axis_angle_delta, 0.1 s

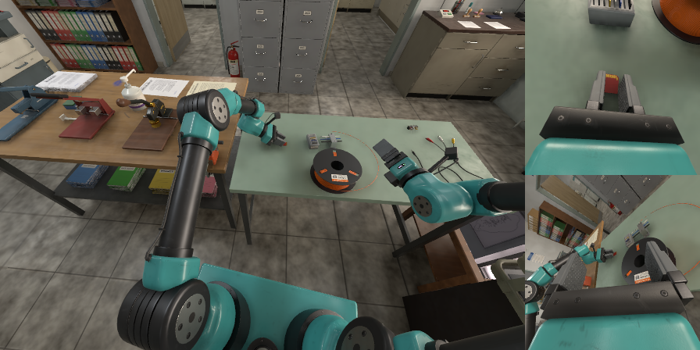R 523 -264 262, 92 36 -15, 18 -74 -64, 94. L 765 84 24, 13 -84 -52, -99 -14 -1, 23. Camera 43 17 693, 59 13 -80, 22 -98 0

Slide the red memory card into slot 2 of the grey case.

right position: 0.0 0.0 0.0
left position: 0.0 -0.3 2.2; rotation: 0.68 -0.45 -0.57 2.6; gripper: 2.2
